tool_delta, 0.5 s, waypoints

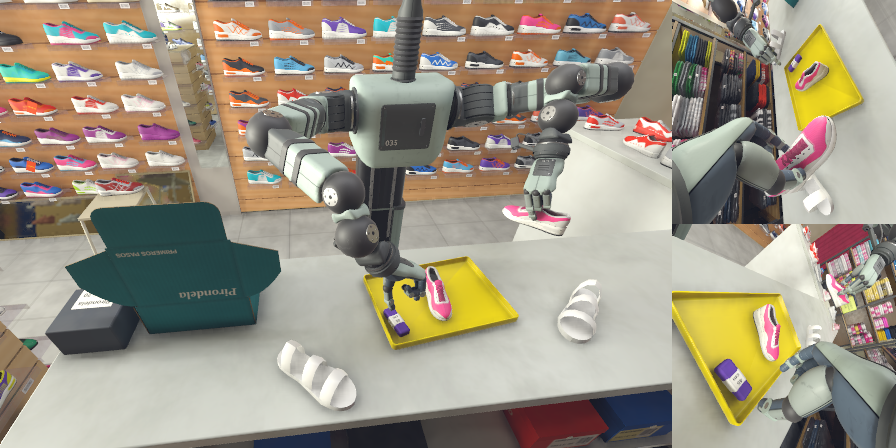R 131 493 416, 9 97 -21, 91 0 41, 29, tips 13 11 104, 13 68 106, 5 36 62, -8 34 55. L 441 400 583, 30 95 -12, 66 -12 74, 15, tips 13 -19 104, 13 -55 105, 5 -38 53, -9 -36 47. Base. Camera 586, 0 59 81, 100 1 0

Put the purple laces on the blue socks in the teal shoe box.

R519506572499501499501t500500500i500499500m500500500r500500500 L500500500500500500485t501489497i501512496r500500500 B500500500
